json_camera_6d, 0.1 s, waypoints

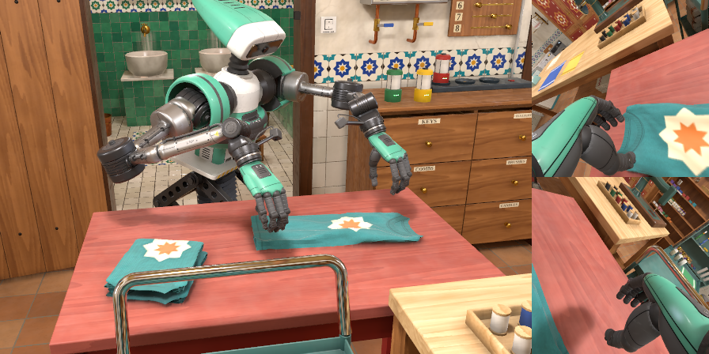R 11 98 1197, 2 93 36, 60 27 -75, 52, tips 15 13 124, 21 80 126, 4 80 125, -12 81 122, -27 83 109. L 314 22 1379, 1 93 36, -60 -28 75, 52, tips 15 -14 124, 21 -80 125, 4 -81 125, -13 -81 122, -28 -83 110. Base. Camera 644, -1 -93 -36
{"right": {"position": [0.011, 0.098, 1.197], "rotation": [0.797, -0.232, 0.557, 0.603, 0.273, -0.749], "gripper": 0.052, "thumb": [0.015, 0.013, 0.124], "index": [0.021, 0.080, 0.126], "middle": [0.004, 0.080, 0.125], "ring": [-0.012, 0.081, 0.122], "little": [-0.027, 0.083, 0.109]}, "left": {"position": [0.314, 0.022, 1.379], "rotation": [-0.797, 0.227, -0.559, -0.603, -0.279, 0.747], "gripper": 0.052, "thumb": [0.015, -0.014, 0.124], "index": [0.021, -0.080, 0.125], "middle": [0.004, -0.081, 0.125], "ring": [-0.013, -0.081, 0.122], "little": [-0.028, -0.083, 0.110]}, "base": [0.000, 0.000, 0.000]}

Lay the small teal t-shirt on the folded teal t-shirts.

{"right": {"position": [0.021, 0.097, 1.200], "rotation": [0.797, -0.232, 0.557, 0.603, 0.274, -0.749], "gripper": 0.052, "thumb": [0.015, 0.013, 0.124], "index": [0.021, 0.080, 0.126], "middle": [0.004, 0.080, 0.125], "ring": [-0.012, 0.081, 0.122], "little": [-0.027, 0.083, 0.109]}, "left": {"position": [0.305, 0.021, 1.383], "rotation": [-0.797, 0.227, -0.559, -0.603, -0.279, 0.747], "gripper": 0.051, "thumb": [0.015, -0.014, 0.124], "index": [0.021, -0.080, 0.125], "middle": [0.004, -0.081, 0.125], "ring": [-0.013, -0.081, 0.122], "little": [-0.028, -0.083, 0.110]}, "base": [0.000, 0.000, 0.001]}
